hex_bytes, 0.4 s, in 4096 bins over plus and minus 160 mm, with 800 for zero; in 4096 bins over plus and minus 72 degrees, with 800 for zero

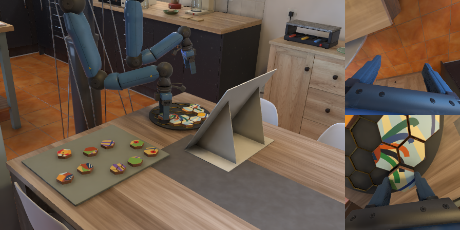R -21 774 1616, 1 100 0, 29 0 -96, 53. L 125 704 2101, 21 97 6, -29 0 96, 94. Base. Camera 1568, 1 43 90, 100 -3 0

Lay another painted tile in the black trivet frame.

7F980D8FA7F58018014C3800800800800800800000800800800
